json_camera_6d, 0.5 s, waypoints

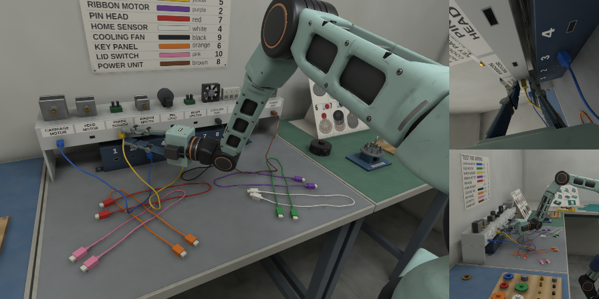R -263 -37 742, -96 -18 21, -6 87 48, 25. Base. Camera 1263, 6 -87 -49
{"arm": {"position": [-0.263, -0.037, 0.742], "rotation": [0.274, -0.453, 0.848, -0.057, 0.873, 0.485], "gripper": 0.025}, "base": [0.000, 0.000, 0.000]}

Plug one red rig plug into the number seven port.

{"arm": {"position": [-0.211, -0.035, 0.725], "rotation": [0.273, -0.454, 0.848, -0.057, 0.873, 0.485], "gripper": 0.025}, "base": [0.000, 0.000, 0.000]}
